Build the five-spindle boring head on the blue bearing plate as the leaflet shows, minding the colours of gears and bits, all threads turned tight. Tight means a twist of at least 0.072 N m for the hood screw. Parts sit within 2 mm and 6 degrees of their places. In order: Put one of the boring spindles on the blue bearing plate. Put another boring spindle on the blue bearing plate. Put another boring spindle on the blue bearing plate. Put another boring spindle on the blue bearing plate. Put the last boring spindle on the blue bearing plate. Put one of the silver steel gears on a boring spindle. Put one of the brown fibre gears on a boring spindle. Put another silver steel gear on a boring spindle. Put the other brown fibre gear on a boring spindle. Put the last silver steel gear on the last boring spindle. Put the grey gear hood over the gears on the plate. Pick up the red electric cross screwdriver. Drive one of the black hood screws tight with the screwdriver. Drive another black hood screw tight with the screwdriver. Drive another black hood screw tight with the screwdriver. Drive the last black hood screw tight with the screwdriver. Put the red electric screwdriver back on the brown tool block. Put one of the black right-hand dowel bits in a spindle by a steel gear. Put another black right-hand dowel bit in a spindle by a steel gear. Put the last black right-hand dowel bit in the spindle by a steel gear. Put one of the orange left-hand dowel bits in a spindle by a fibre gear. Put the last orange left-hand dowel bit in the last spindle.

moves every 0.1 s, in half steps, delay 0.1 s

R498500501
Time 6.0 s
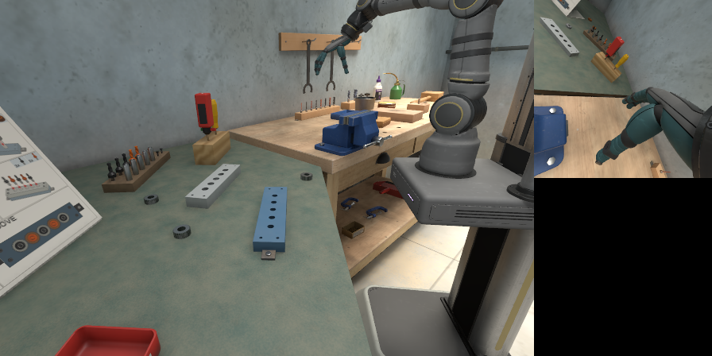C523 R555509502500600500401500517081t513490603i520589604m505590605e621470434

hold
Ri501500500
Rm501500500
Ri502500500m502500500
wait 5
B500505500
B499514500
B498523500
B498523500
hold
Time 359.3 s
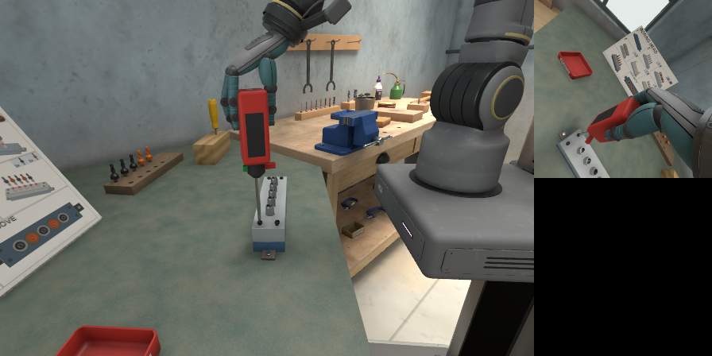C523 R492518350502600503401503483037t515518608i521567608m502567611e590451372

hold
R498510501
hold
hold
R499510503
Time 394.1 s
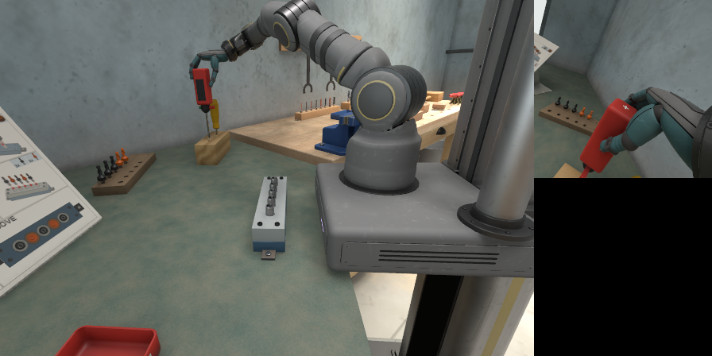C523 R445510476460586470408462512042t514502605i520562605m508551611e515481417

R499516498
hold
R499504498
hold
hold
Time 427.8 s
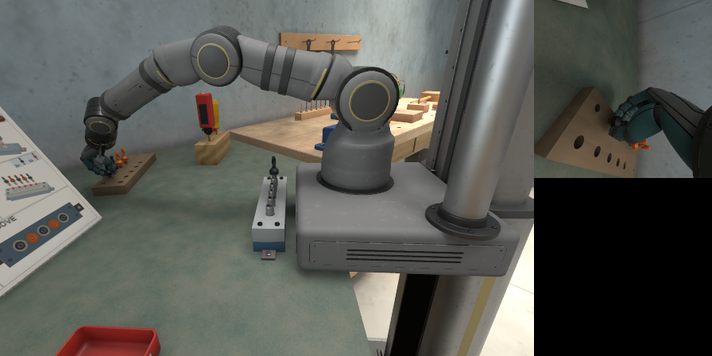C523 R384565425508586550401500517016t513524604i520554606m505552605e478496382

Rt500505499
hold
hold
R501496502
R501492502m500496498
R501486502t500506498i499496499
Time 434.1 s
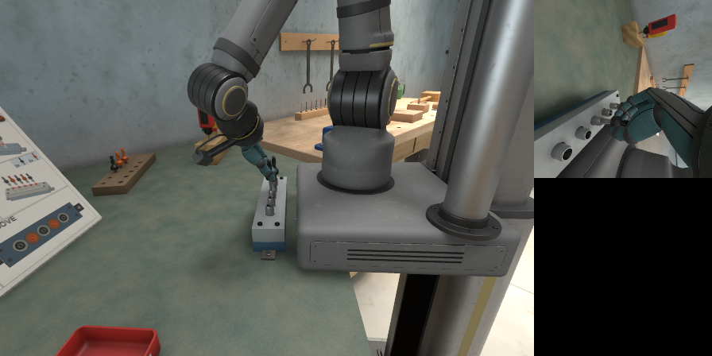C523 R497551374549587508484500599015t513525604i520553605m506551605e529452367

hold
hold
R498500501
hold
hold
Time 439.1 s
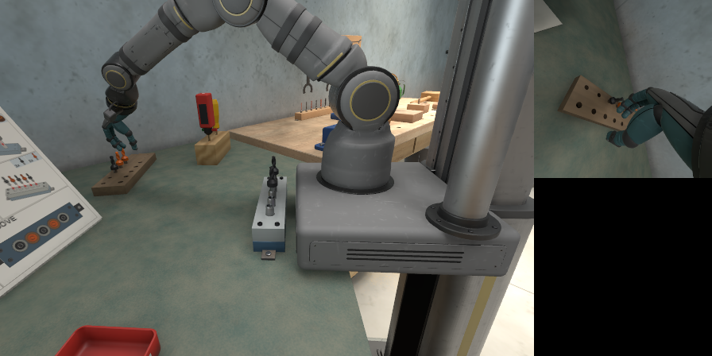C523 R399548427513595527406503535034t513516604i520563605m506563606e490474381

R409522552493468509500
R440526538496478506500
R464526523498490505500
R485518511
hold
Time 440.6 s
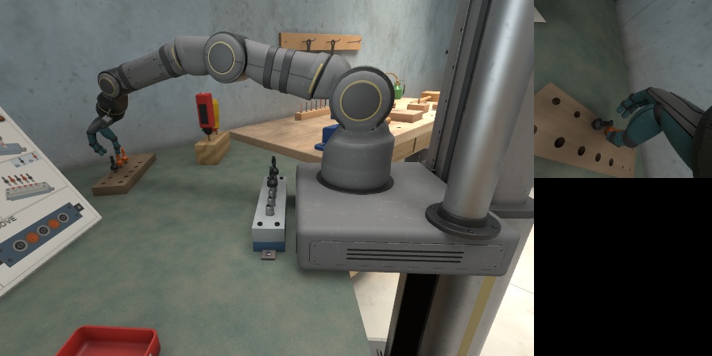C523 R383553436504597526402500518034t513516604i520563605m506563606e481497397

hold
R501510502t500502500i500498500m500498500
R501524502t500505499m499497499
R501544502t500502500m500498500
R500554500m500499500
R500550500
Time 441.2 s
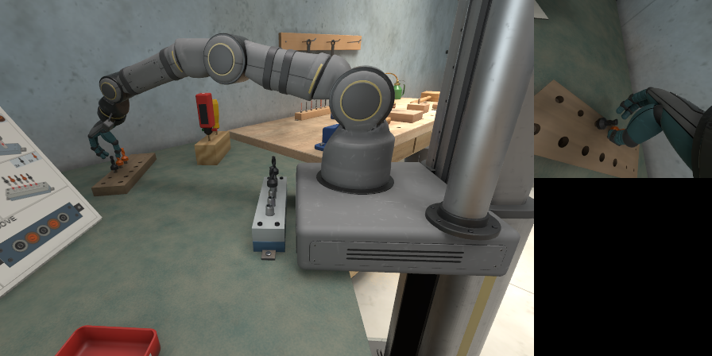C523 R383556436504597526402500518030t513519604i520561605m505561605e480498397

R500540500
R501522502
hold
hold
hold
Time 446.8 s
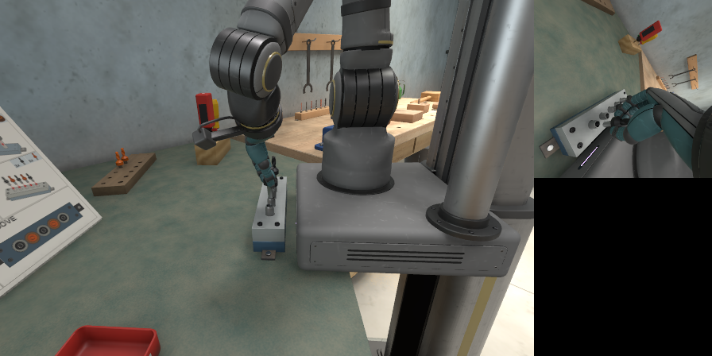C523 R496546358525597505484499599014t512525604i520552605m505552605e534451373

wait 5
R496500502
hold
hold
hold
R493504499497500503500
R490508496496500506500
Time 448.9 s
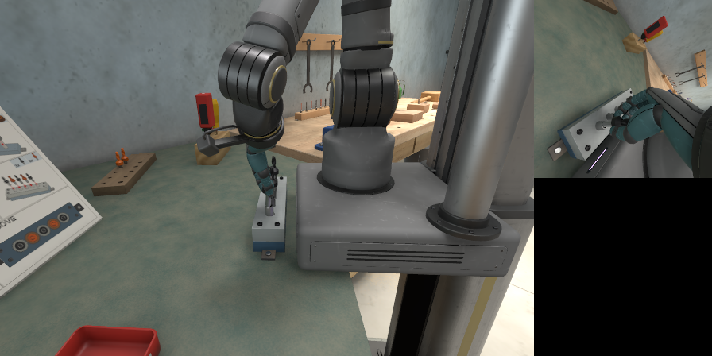C523 R496551358521598501483502599014t512525604i520552605m505552605e534451373

hold
R498504501
hold
hold
R498494501
R498486501
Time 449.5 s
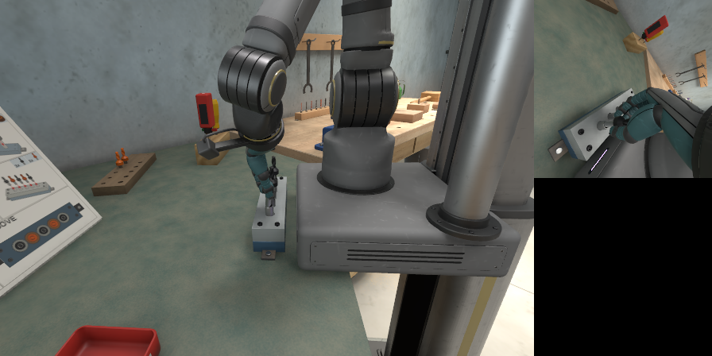C523 R496552358521598501483502599014t512525605i520551605m505552605e534451372

R498478501
R499474503
R499476503
R499478503
hold
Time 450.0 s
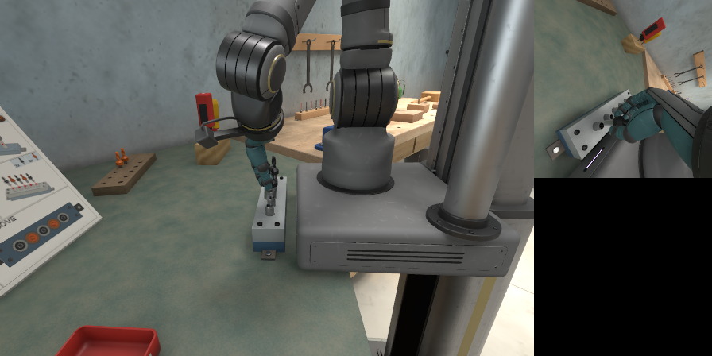C523 R496548358521598501484502599014t513525605i520552605m505552605e534451376

hold
Rt500507498i499497499m501497499
hold
hold
hold
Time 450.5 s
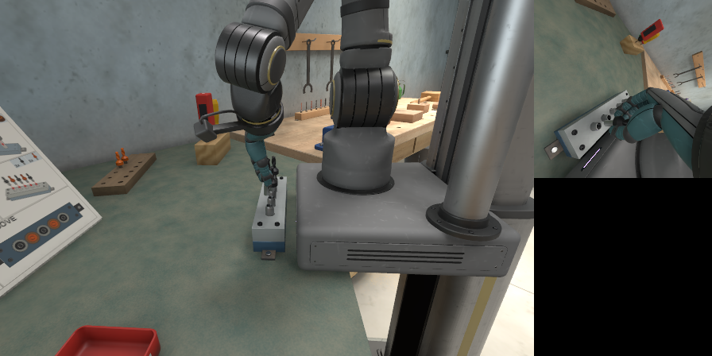C523 R496546358521598501484502599014t513525605i520552605m506552605e535451377

hold
R502506499
R503514497
R503520497
R503520497
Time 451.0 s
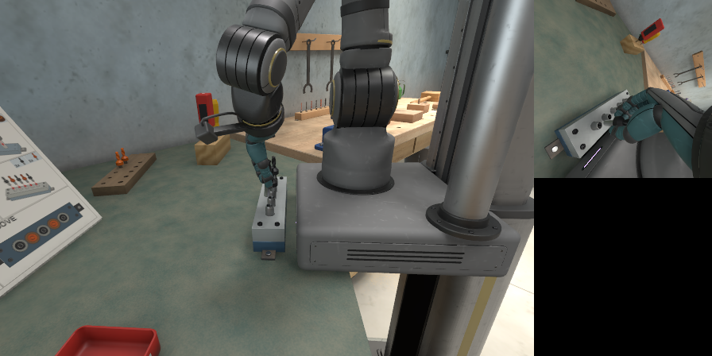C523 R496547358521598501484502599014t513525605i520552605m506552605e535451376

R503516501
R504514505
R503510507
R503510507t499507498
R500508506
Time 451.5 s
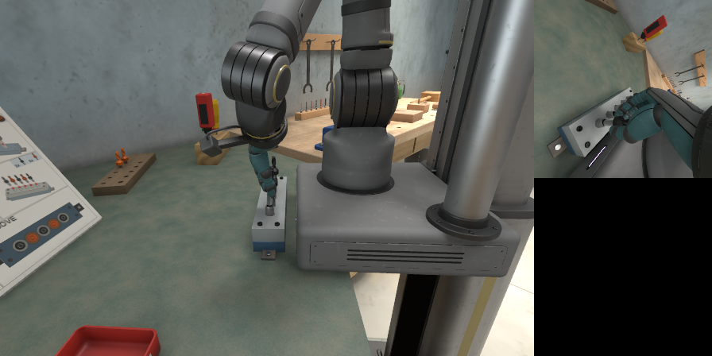C523 R497551358521598501483502599014t513525605i520552605m506552605e534451373

R499508503
R498506501
R498506501
hold
hold
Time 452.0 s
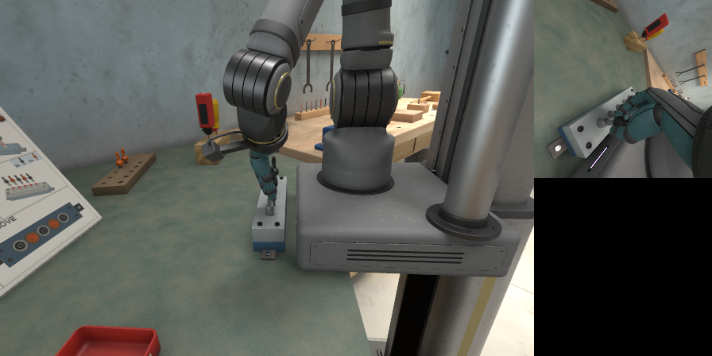C523 R497553358521598501484502599014t512525604i520552605m506552605e534451372

R500500500
hold
hold
hold
R497504503
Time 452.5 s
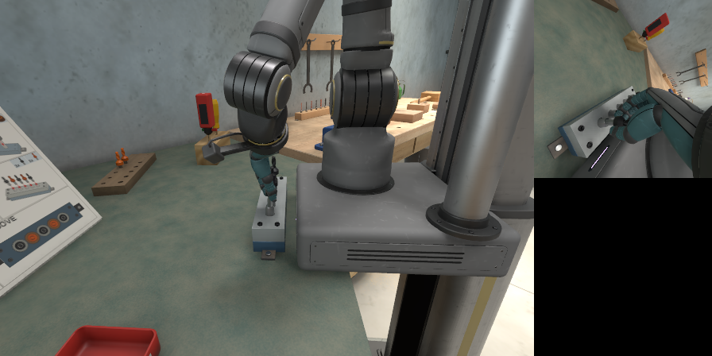C523 R497553358521598501484502599014t512525604i520552605m506552605e534451371

R495510504
R493514505
R494514502
hold
hold
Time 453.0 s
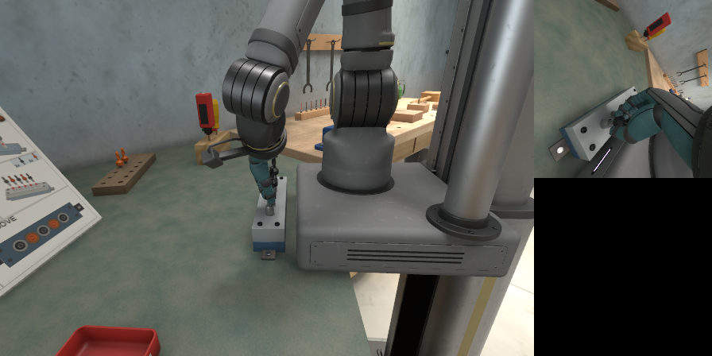C523 R497555358521598501483502599014t512525604i520552605m506552605e533451369

hold
Rt500506498i500498499m499498499
Rt500502500i500499500m500499500
Rt500499500i500501500m500501500
R499500503t500498500i500501500
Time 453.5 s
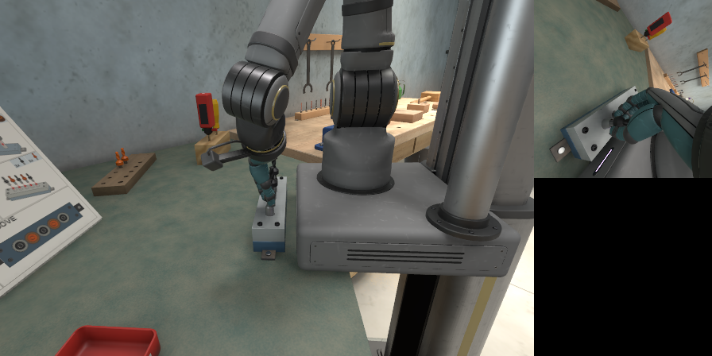C523 R496556358521598501483502599015t512525604i520552605m505552605e533451368

Rt500498500i500502500m500502500
Rt500498500i500503500m500503500
Rt500495500i500506500m500507500
Rt500493500i500508500m500509500
Rt501494500i500507500
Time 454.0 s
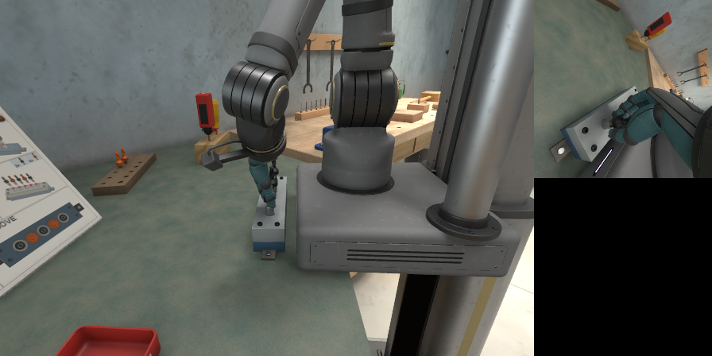C523 R496556358521598501484502599025t512520605i520557605m506558606e533451368

hold
hold
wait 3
R498488501
R496474502
R491448504
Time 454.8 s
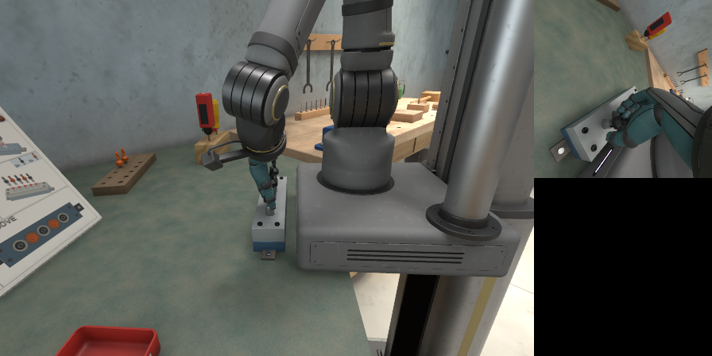C523 R496556358521598501484502599035t513515605i520563605m506563606e533451368

R480428510500498500500
R447428524504486498500e500500554
R410442539507470495500e494500518
R377470553508458494500
R362492559510456494500
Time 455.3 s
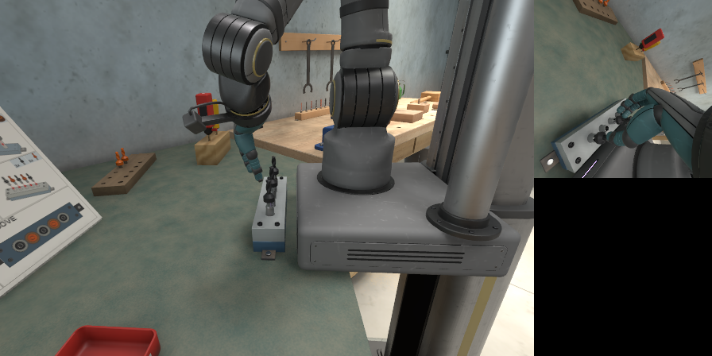C523 R491544360521598503479502598035t513515605i520563605m506563606e534451379

R357506563511454495500
R357510563509454496500
R358510565509452496500
R358510571509454496500
R363512576509452496500
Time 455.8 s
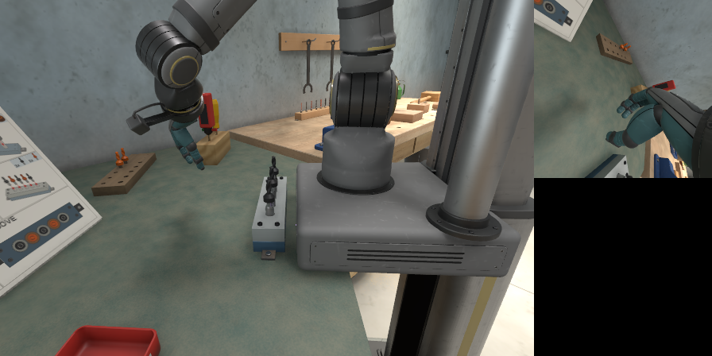C523 R461542373523596516448498586035t513515605i520563605m506563606e528454361

R366512583509452496500
R370512588509452496500
R375512595510452498500
R379512600508452499500
R385512605507452497500
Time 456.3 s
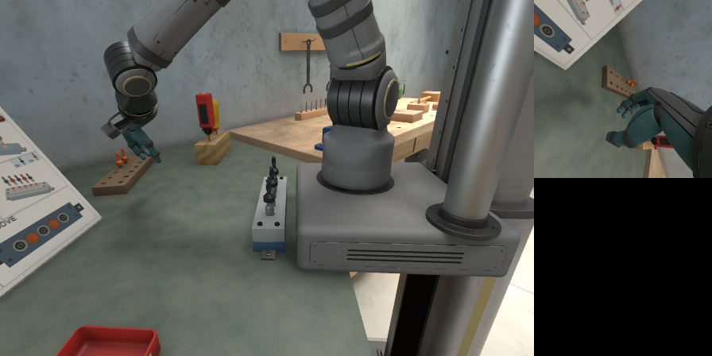C523 R429545393519593532420496560035t513515605i520563605m506563606e510462354

R390512610509452496500
R394512615509452496500
R397514618509452496500
R400512621507454497500
R405514621507454497500
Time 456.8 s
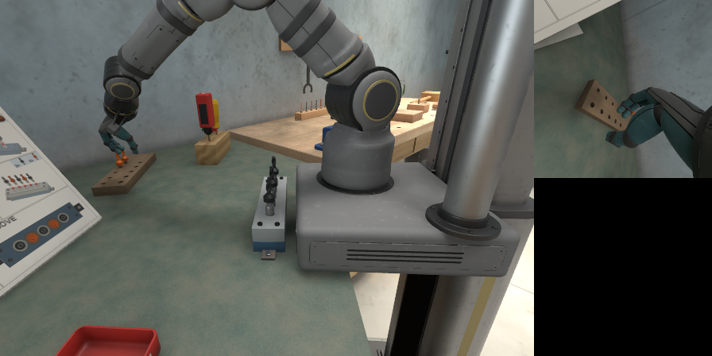C523 R405547417510590543404497528035t513515605i520563605m506563606e493471369

R408512618507454497500
R419516607507458497500
R433518590506464500500
R457524563
R477524538
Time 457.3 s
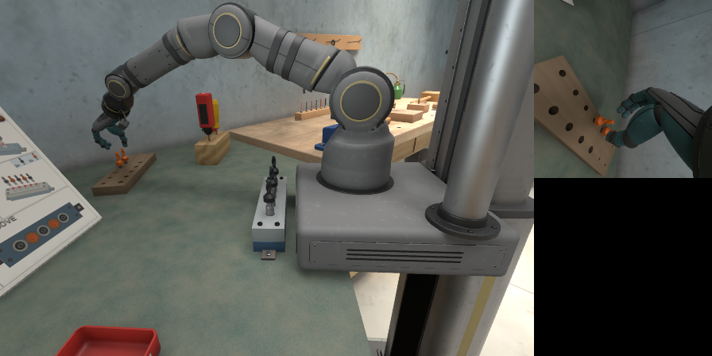C523 R385550441499587549400501496035t513515605i520563605m506563606e484489397

R489518515501496502500
hold
hold
hold
hold
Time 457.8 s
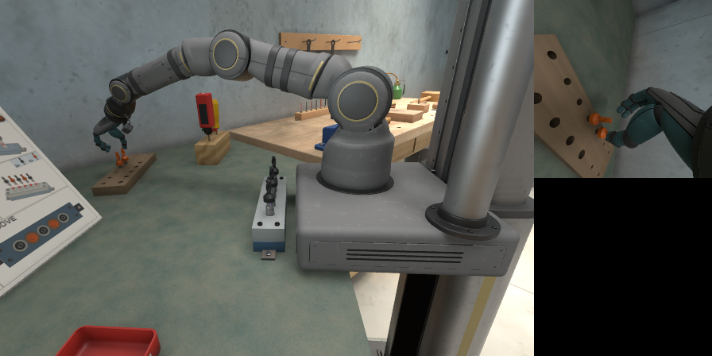C523 R382553446495586550400500491035t513515605i520563605m506563606e482497401

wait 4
R503500501
hold
hold
R500498500
hold
hold
R500510500t500503500i500498500m500497500
R500524500t500505499m500497499
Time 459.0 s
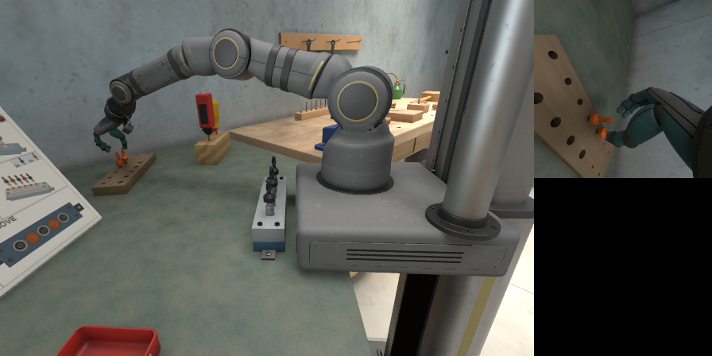C523 R382554446495586550400500491035t513515605i520563605m506563606e483496401

R497542499t500502500m500498500
R497554499i500499500
R497552499
R500542500
R500522500
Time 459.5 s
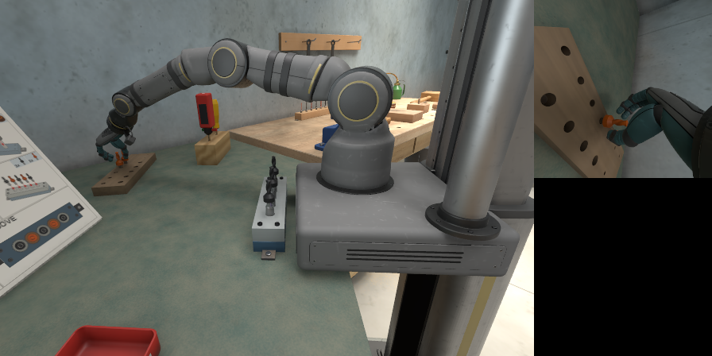C523 R382562445495586550400500491031t513518604i520561605m506561606e481501401

hold
hold
hold
Rt500505500i500495500m500494500
hold
Rt500505500i500495500m500494500
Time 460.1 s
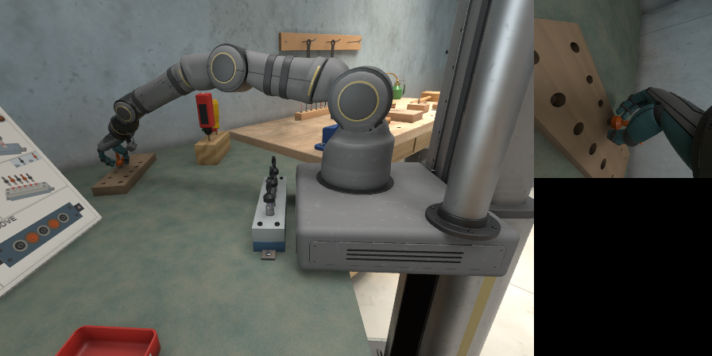C523 R382565445495586550400500491026t513520605i520558605m506558606e481503401

Rt500504500i500495500m500494500
Rt500504500i500495500m500494500
Rt500504500i500495500m500494499
Rt500501500i500499500m500498499
Rt500506498i500499499m499497498
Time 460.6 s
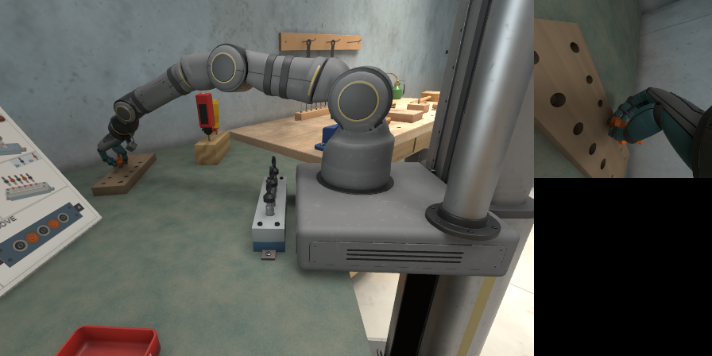C523 R382565445495586550400500491017t513523605i520552606m506552606e481503401

Rt501510497i499497499m499496498
hold
Rt500509498i499496499m500495498
hold
hold
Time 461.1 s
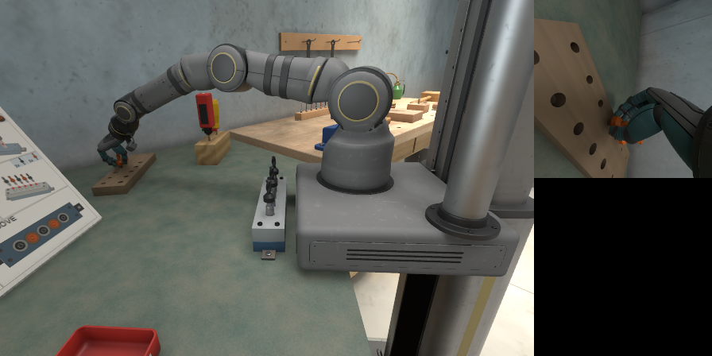C523 R382565445495586550400500491015t513524604i520553605m505552606e481503401

R500496500
R500492500
R500486500
R501482502
R503476501
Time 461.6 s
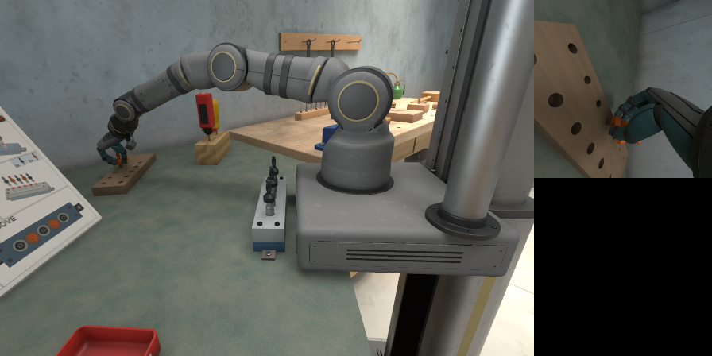C523 R382564445495586550400500491015t513524605i520552605m505552606e481502401

R502472499
R502468499
R500466500
R501466502
R500470500
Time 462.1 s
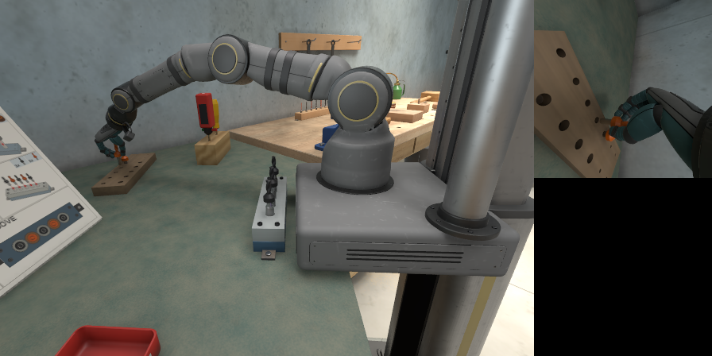C523 R382558445495586550400500491015t513524605i520552605m505552606e482499401

R500474500
R500482500
hold
hold
hold
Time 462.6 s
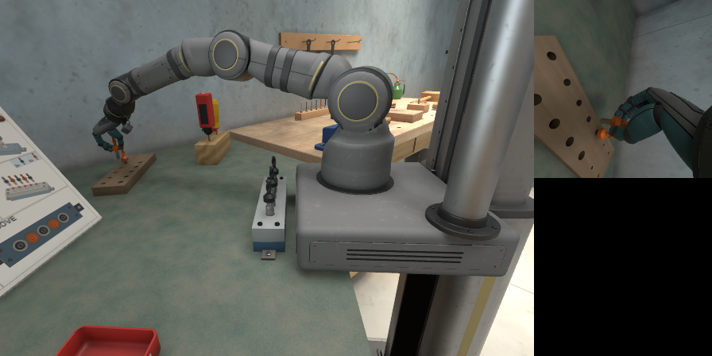C523 R382553445495586550400500491015t513524605i520552605m505552606e482497401

hold
B492502500
B479505500
B463508500
B451511500
B443513500
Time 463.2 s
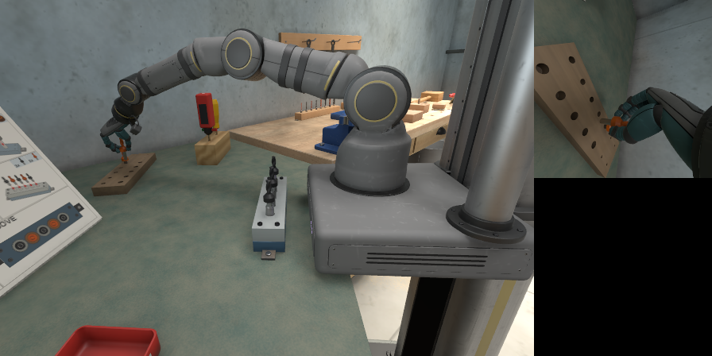C523 R391554442495586550400500491015t513524605i520552605m505552606e490497398

R502496499 B440514500
B442514500
B448512500
B458510500
B472506500
